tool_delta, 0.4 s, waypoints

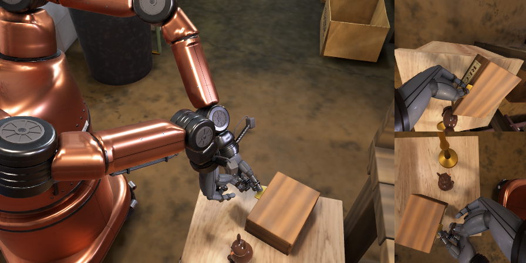R 83 702 472, 77 60 22, -51 78 -37, 7, tips 13 25 105, 13 53 105, 5 37 63, -8 34 55. L 152 773 525, 69 23 -69, 17 -97 -16, 0, tips 13 -34 104, 14 -45 105, 5 -38 53, -9 -36 47. Camera 1394, 0 73 68, 100 0 0

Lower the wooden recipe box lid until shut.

R494492487500500500518t500488500i500513500m500500500r500500500 L500499500500500500502t500506500i500495500m500500500r500501500
